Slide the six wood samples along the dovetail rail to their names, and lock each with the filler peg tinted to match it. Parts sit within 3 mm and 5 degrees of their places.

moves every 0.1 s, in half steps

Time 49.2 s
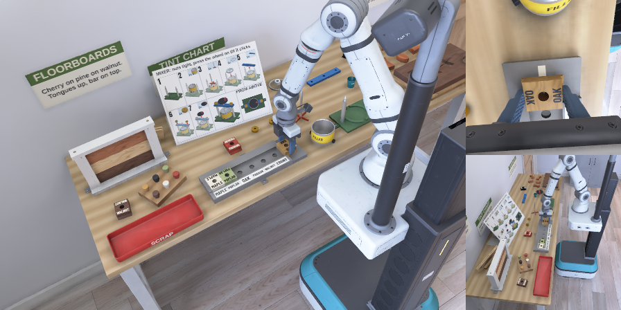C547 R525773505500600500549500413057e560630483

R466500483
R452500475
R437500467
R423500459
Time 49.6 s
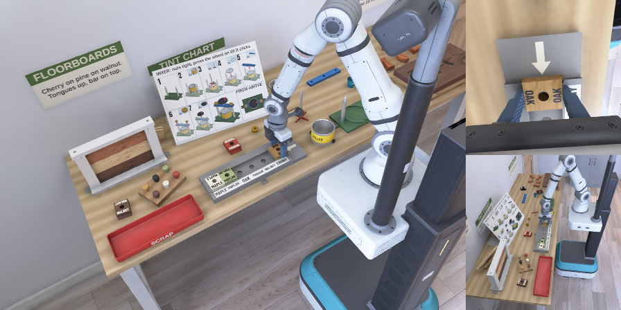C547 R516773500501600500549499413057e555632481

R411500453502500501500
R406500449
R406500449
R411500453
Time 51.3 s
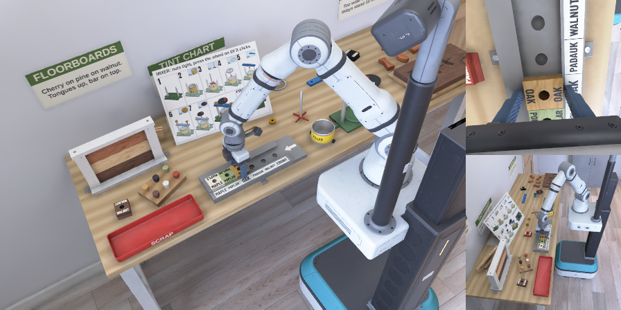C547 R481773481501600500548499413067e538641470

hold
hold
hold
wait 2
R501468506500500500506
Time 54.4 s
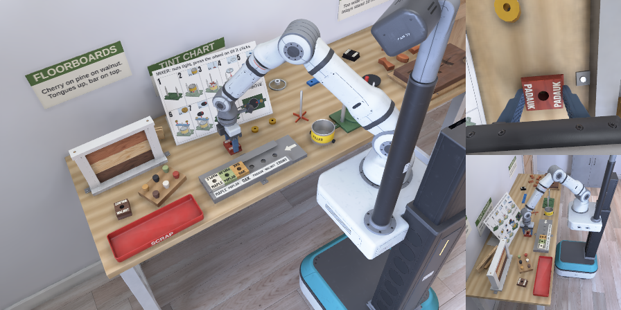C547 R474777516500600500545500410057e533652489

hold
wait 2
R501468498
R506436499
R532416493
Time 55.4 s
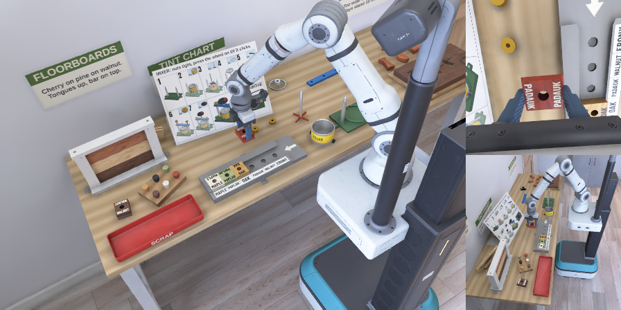C547 R490759513500600500546500411057e551635483

R613494480500496500500
R613502480
R611510479
R607522481498498499500
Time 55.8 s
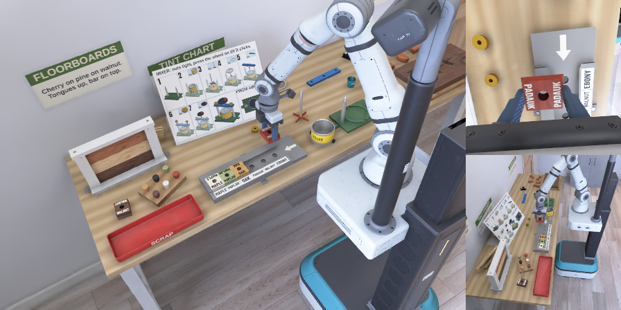C547 R513759509499600500547501412057e564628480

R596534483
R565546488500498497500
R535550493501498498500
R512534497
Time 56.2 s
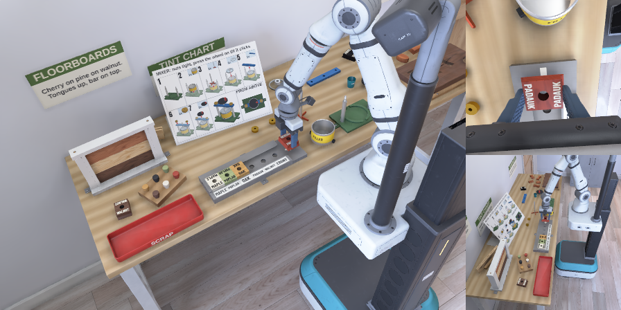C547 R527766507500600500548500412057e566628482

R503514500
R500500500
hold
hold
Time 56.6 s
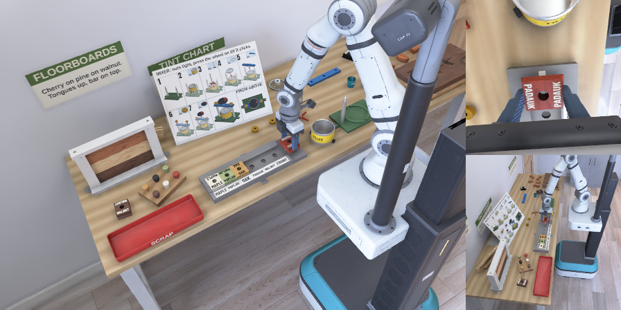C547 R528769507500600500549500413057e564628482

hold
R500508500
R500516500
R498518499
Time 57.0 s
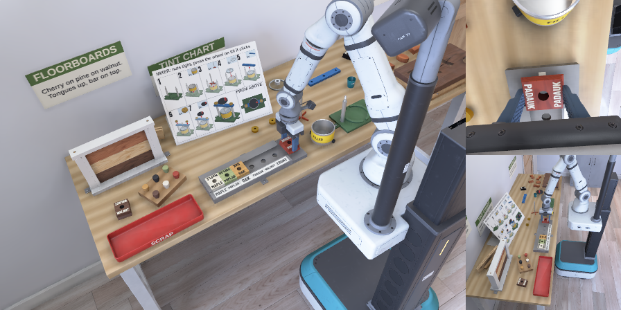C547 R528772507500600500548500413057e563629483

R494512495
R487506493
R484502491
R484500491
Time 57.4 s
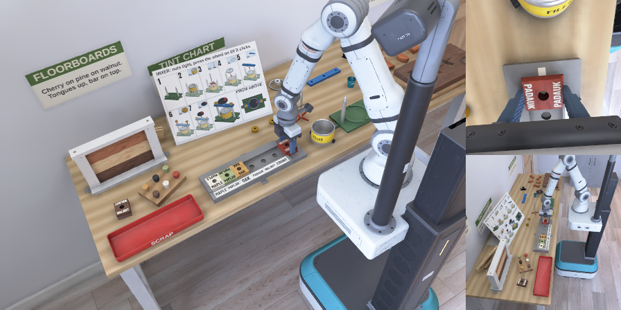C547 R526773506500600500548500412057e561630484

R481498489
R473498486
R462500480
R447500471
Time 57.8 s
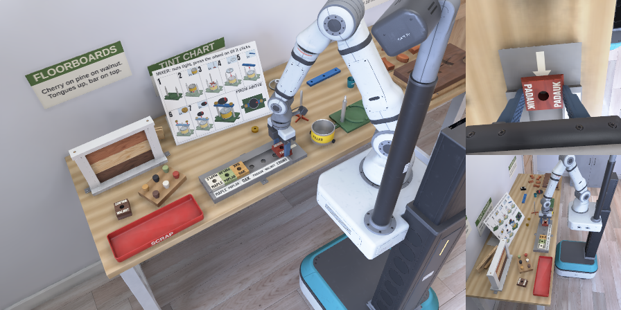C547 R520773502500600500548500413057e558631482

R434500462
R421498455
R415498454
R420500457
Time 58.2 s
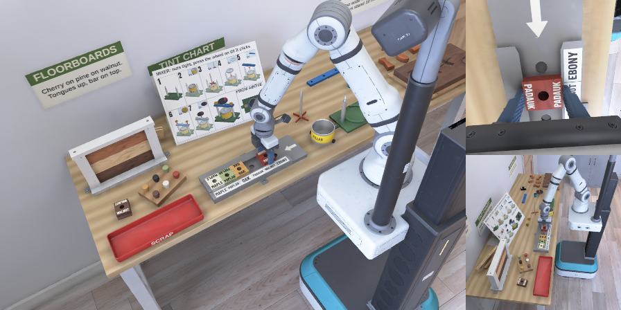C547 R503773493500600500548500412057e550634477

R431500463
R447500471
R459498478
R473500486
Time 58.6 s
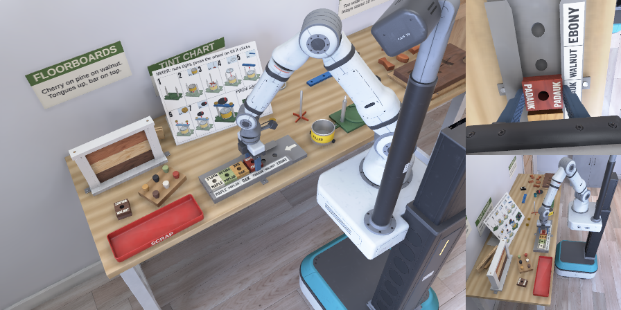C547 R493773487500600500549500413057e544637474

R483500490
hold
hold
hold
R498498499500500500515
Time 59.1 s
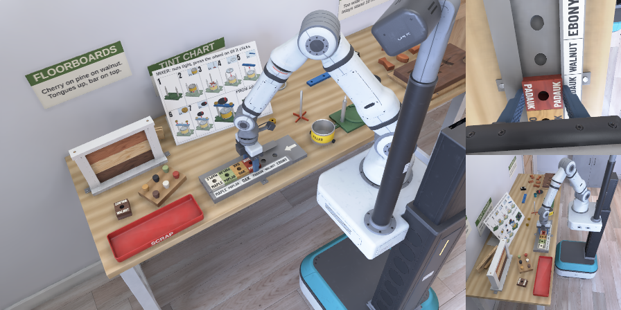C547 R492773486500600500548500413057e543638473

R500498500
hold
hold
hold
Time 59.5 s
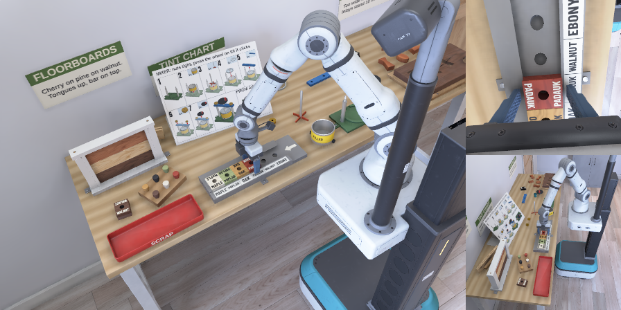C547 R492773486500600500548500413072e543638473

hold
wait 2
R506472502500502500500
R515444506500506500500
R540432519500512500500
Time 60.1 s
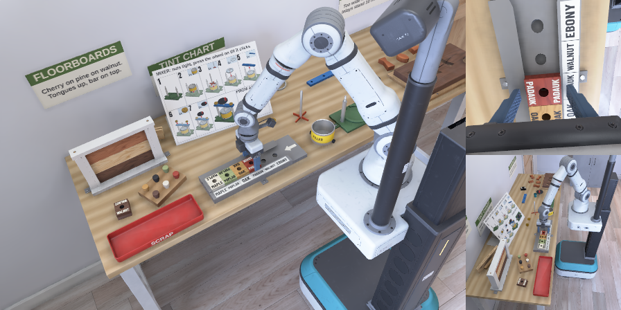C547 R493768487500600500547500412072e548635472

R567442534500520500500
R586456545500524500500
R592468547500524500500
R595476546500524500500
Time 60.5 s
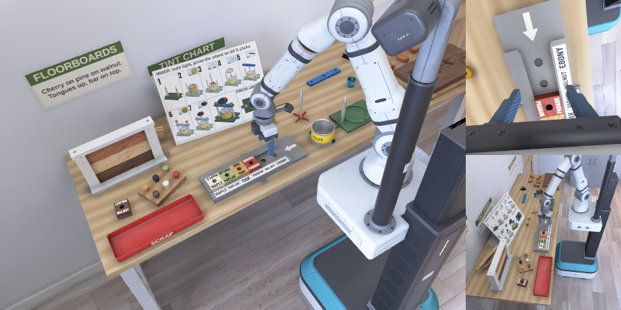C547 R509758495499600500533500406072e563627473

R594480548500524500500
R594482548501522498500
R590482545500522497500
R576486538500518497500
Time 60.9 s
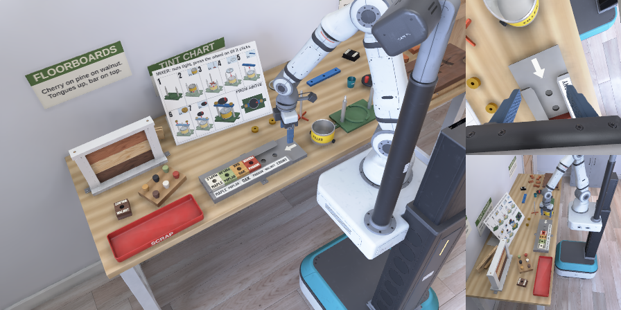C547 R528754505499600500517500402072e577622473

R559490528501514498500
R533494516501508498500
hold
hold
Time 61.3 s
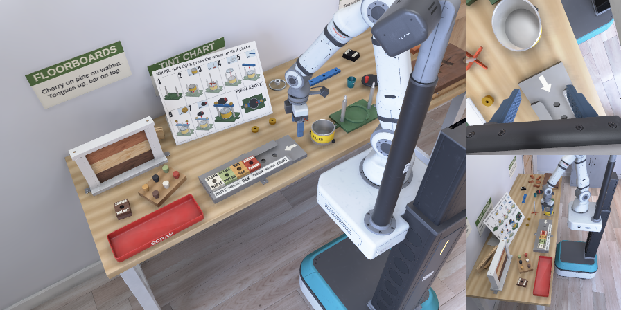C547 R536752508500600500511500401072e582621473

hold
B499500500
B492500500
B480500500
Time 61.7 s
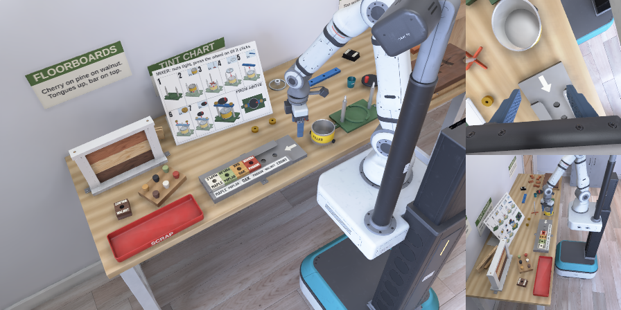C547 R536752508500600500511500401072e582621472

B469500500
B466500500
B470500500
B482500500
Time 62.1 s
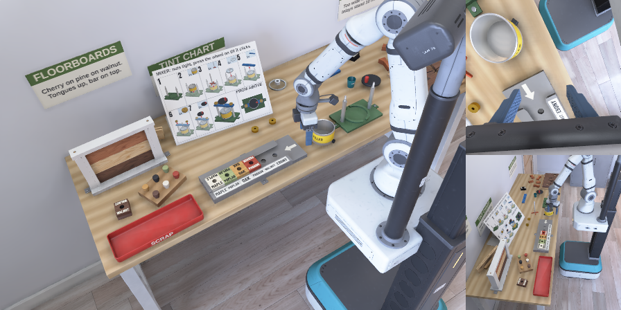C547 R542752497500600500511500401072e588621461

B493500503
B499500512
B500500525
B500500541
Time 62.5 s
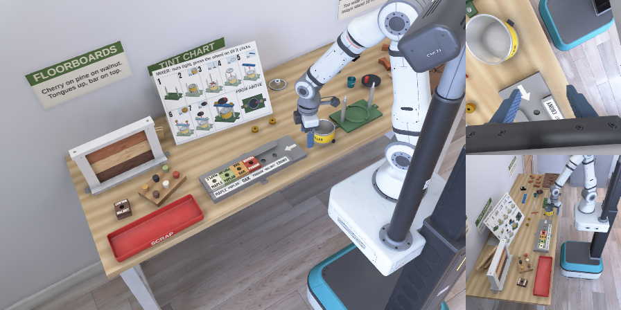C547 R542752494500600500512500401072e589621459

R500500497 B500501557
B501501572
R500500497 B502501586
B502502596
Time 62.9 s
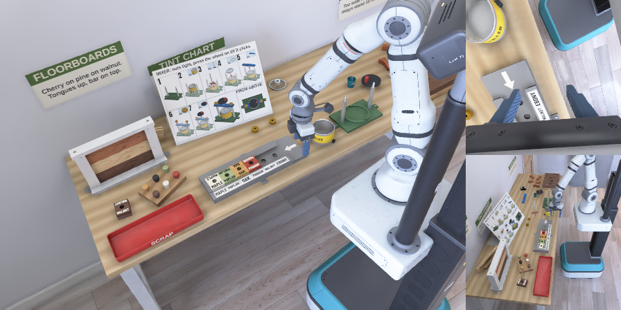C547 R535752484500600500525500403072e586621455

R498500499 B501501604
B501503611
B501505612
B501504613
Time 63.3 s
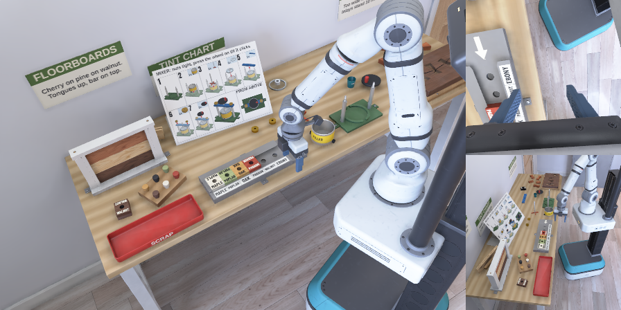C547 R525752466500600500545500411072e581621449

B500504613
B502507605
B501507595
B499505584
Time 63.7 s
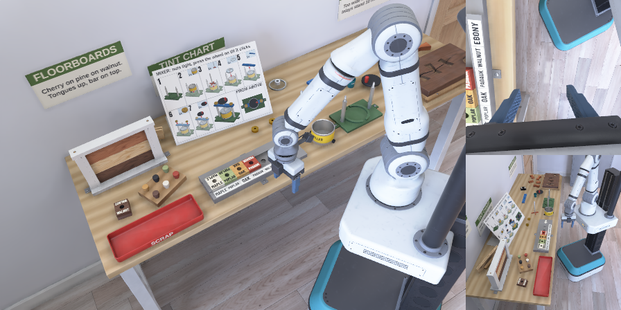C547 R520753444501600500564500424072e579621441

B500508572
B501509557
B500507543
R506496505 B501508531
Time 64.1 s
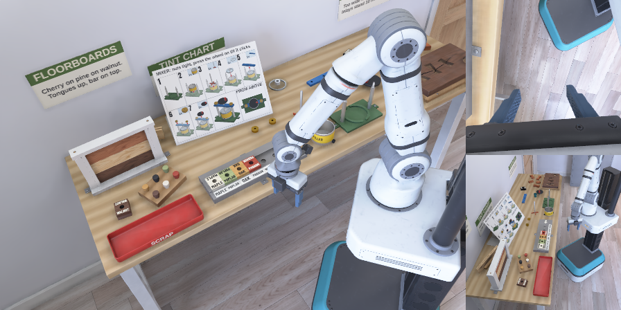C547 R520752432500600500574500433072e578621436

R499500502 B502509520
B505509519
B510509528
B515509536
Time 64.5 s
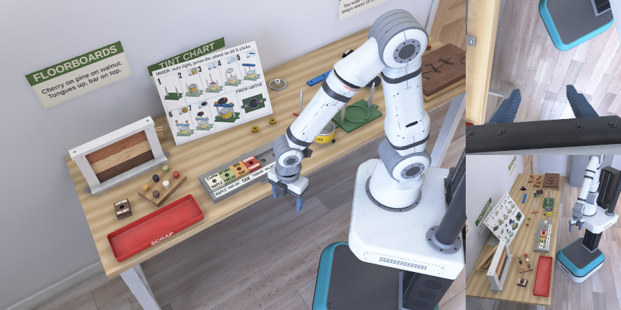C547 R519752426500600500578500438072e576621434

B519509543
B524509551
B528510561
B531509570
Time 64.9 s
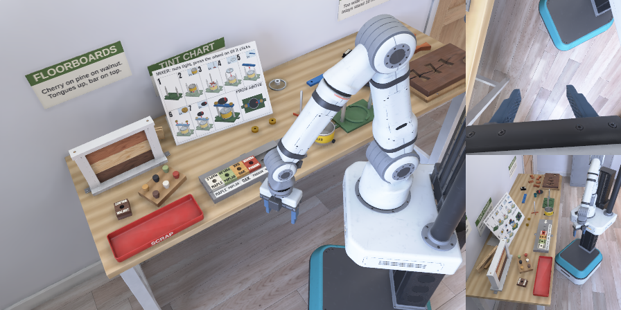C547 R512752414500600500587500450072e568621430

B532508576
B535510582
R498502496 B537511587
B534508587
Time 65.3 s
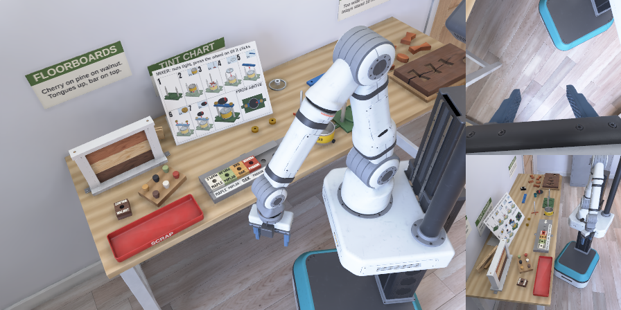C547 R505753393500600501595500470072e556621422

B534510586
B534514579
B528510573
B524510564
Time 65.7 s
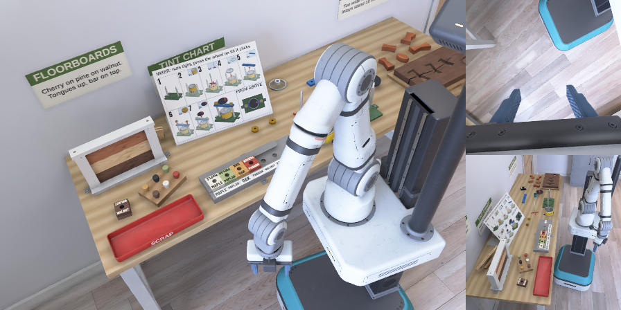C547 R504753371500600501600500495072e546621412

B522515548
R495504489 B518515544
B513514537
B510517522
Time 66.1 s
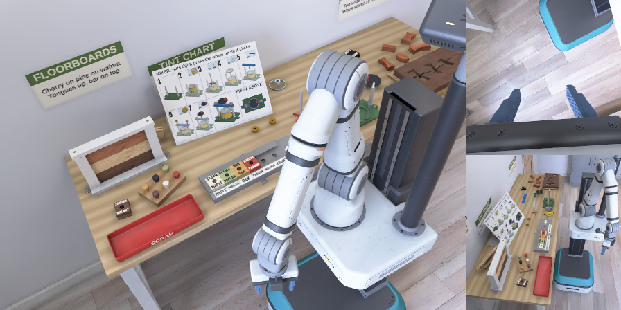C547 R505752360500600500600500509072e541621405

B505518511
hold
R501498506
hold
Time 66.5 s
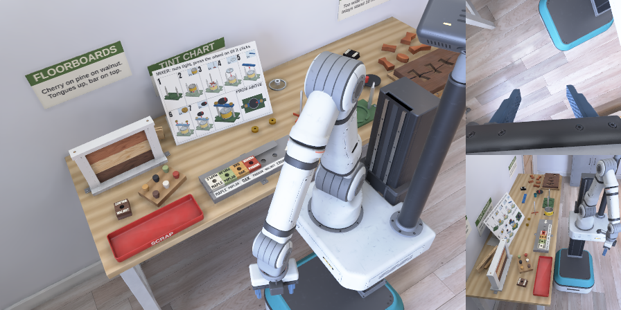C547 R504752358500600500599500511072e540621404

hold
hold
hold
hold
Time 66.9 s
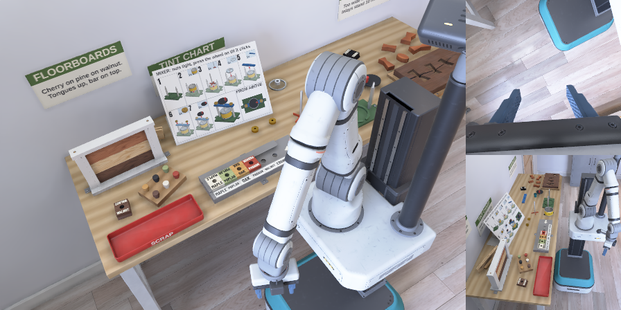C547 R505752358500600500599500511072e540621404

hold
R473502520500508500500 B500500500
R442504542500516500500
R418506559500524500500
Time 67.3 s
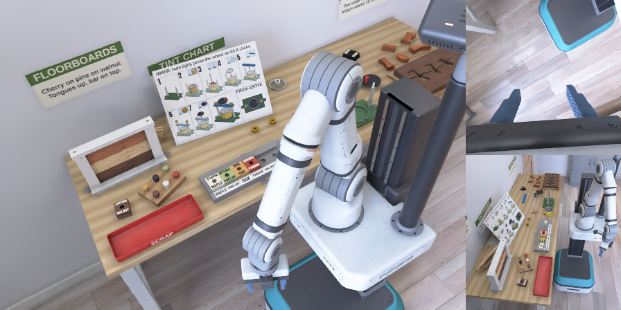C547 R499753362500600500600500505072e538621405

R409506565500526500500
R404506569500528500500
R403506570502528501500
R403506570502528501500
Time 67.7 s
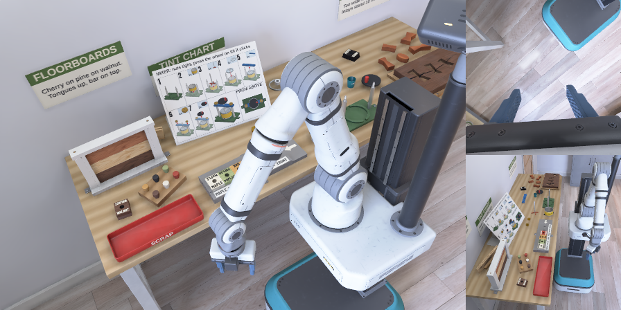C547 R478754377501600500599499484072e529623407

R404506569502528501500
R403506570502528501500
R403506570502528501500
R403506570502528501500
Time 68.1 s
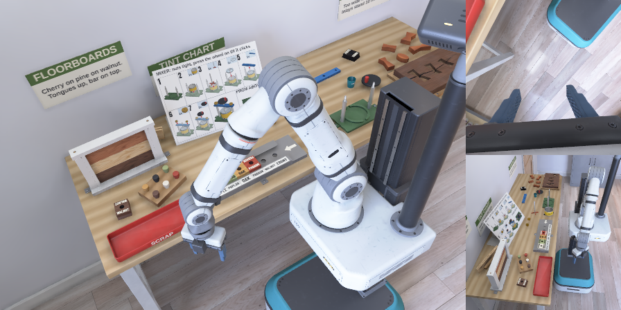C547 R458755391501600500594499465072e518626410

R404506569500528500500
R404506569500528500500
R404506569502528501500
R403506570500528503500
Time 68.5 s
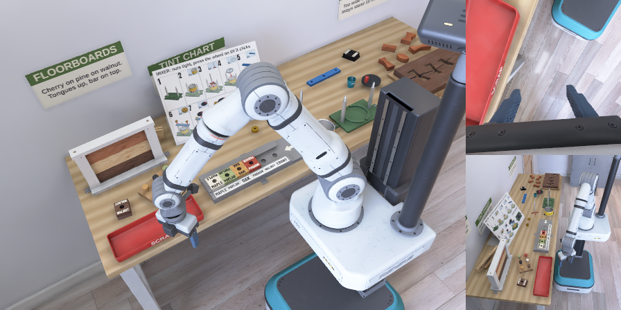C547 R438757405501600500585499447072e505632415

R404506569500528503500
R405506570502528501500
R404506569502528501500
R404506569500528500500
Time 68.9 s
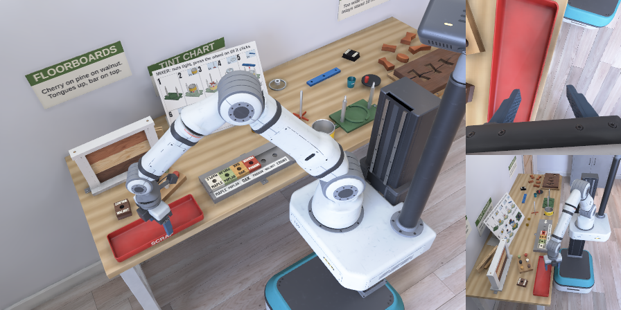C547 R418758419500600500573500431072e492640421

R404506569500528500500
R405506567502528501500
R405508567502528501500
R405508570500528503500
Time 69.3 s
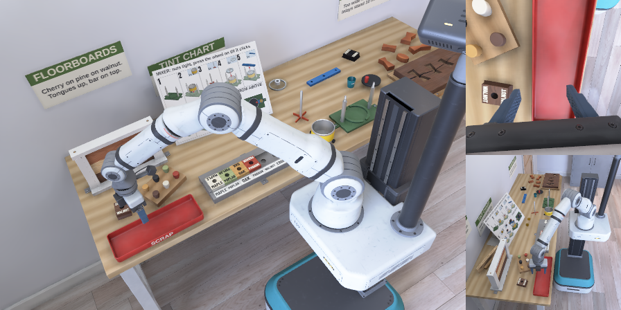C547 R399759433501600500557499418072e480652427

R405510570500526503500
R408512567502526501500
R414516561500526500506
R436528545500522500500
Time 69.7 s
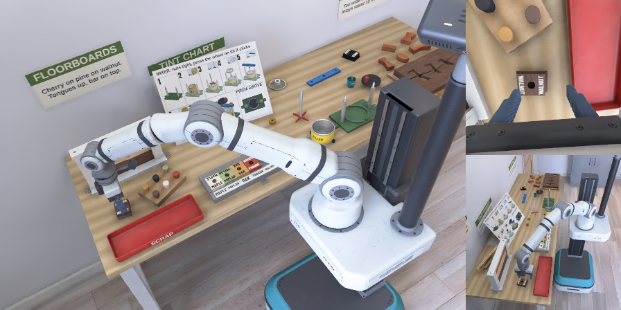C547 R380762446501600499541499409076e468669434

R461536526500516503500
R483526510500510503500
hold
hold
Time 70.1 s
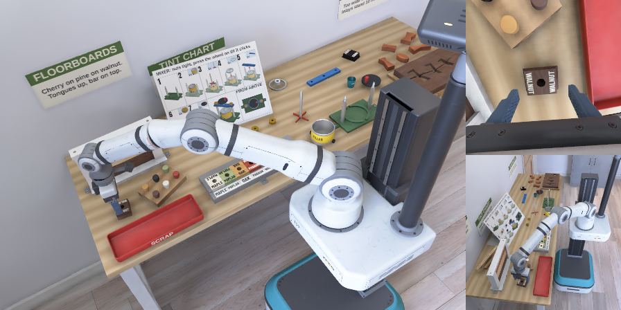C547 R377767448500600499535499407078e464678437

hold
hold
hold
R504518505
R506536509
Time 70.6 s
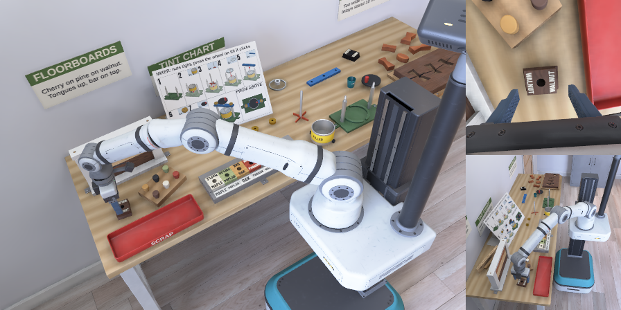C547 R377768448500600500536500407078e464678437

R506544509501500498500
R502534504
R500524500
R500518500500500500460
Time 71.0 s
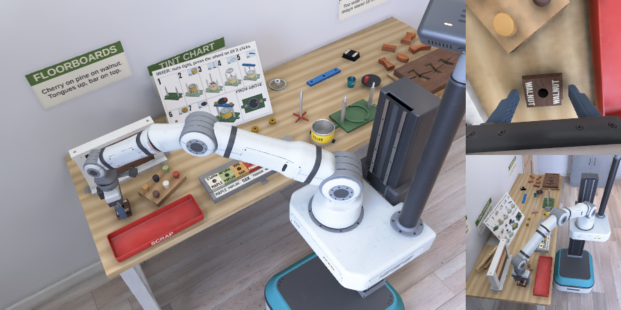C547 R378775449500600500536500407078e463681437

R500512500500500500460
R500506500500500500460
hold
R500500500500500500460
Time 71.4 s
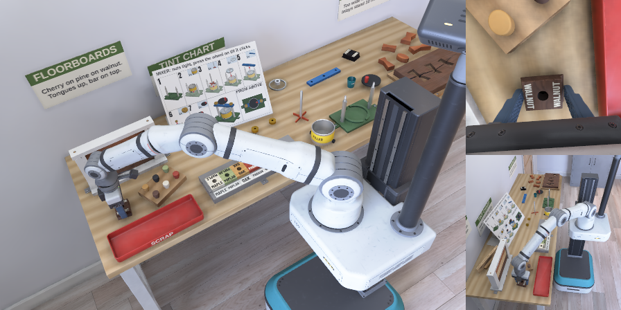C547 R378777449501600500536500407060e462682437

R500500500500500500460
R500500500500500500490
R500500500500500500490
R500500500500500500490
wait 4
R502468501
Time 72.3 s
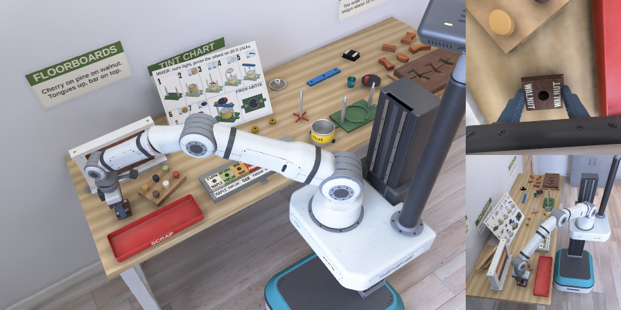C547 R378777449501600500536500407057e462682437

R508436503
R531418512
R561428522500498500500
R585446532500496500500
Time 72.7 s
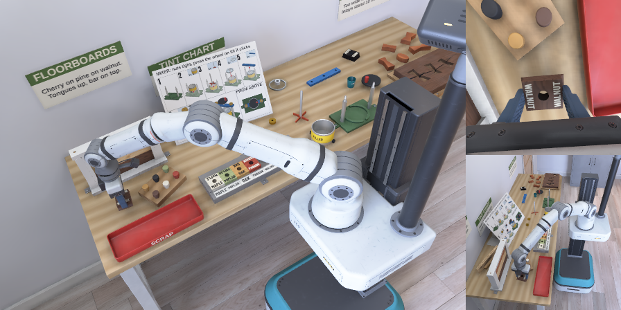C547 R383764452500600500536500407057e468669438

R599466537
R604484540500498500500
R604492540500498500500
R607494540500496500500
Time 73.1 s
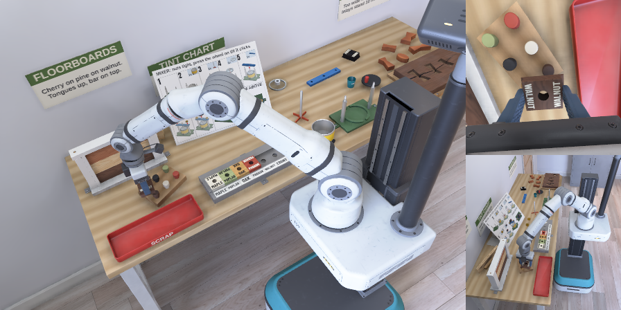C547 R404759460499600500538500407057e482652441

R607496540
R605498539500498497500
R605500539500498497500
R605500539501496498500
